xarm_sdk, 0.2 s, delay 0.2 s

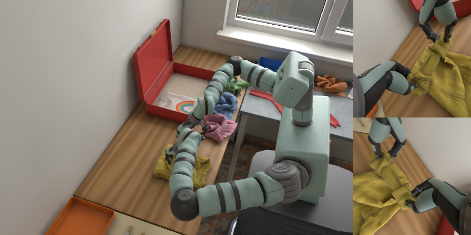R 496 -52 107, -19 0 -98, 95 24 -18, 1, tips 15 36 102, 17 50 106, 3 48 105. L 496 83 106, -19 0 -98, -95 25 18, 0, tips 11 -39 102, 19 -49 105, 4 -49 106. Base. Camera 236 957 1171, 22 -71 -67, -94 -33 4
right.set_servo_cartesian([496.2, -51.7, 106.6, -169.5, -2.7, 103.8])
right.set_gripper_position(8)
right.move_thumb(14.9, 35.5, 102.4)
right.move_index(17.3, 50.0, 105.5)
right.move_middle(3.1, 47.7, 104.7)
left.set_servo_cartesian([496.5, 83.3, 106.4, 169.4, -2.7, -104.0])
left.set_gripper_position(0)
left.move_thumb(11.1, -39.0, 101.6)
left.move_index(18.8, -48.5, 105.5)
left.move_middle(3.9, -48.8, 105.9)
base.move(0.0, 0.0, 0.0)

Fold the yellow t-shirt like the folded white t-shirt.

right.set_servo_cartesian([461.8, -53.0, 79.8, -166.4, -3.3, 103.6])
right.set_gripper_position(0)
right.move_thumb(16.8, 59.2, 89.7)
right.move_index(16.5, 28.3, 95.4)
right.move_middle(3.7, 38.8, 100.0)
left.set_servo_cartesian([462.5, 82.6, 79.8, 166.1, -3.2, -103.7])
left.move_thumb(16.0, -61.9, 88.5)
left.move_index(15.8, -27.7, 95.2)
left.move_middle(4.3, -36.5, 99.6)
base.move(-0.2, 0.0, 0.0)
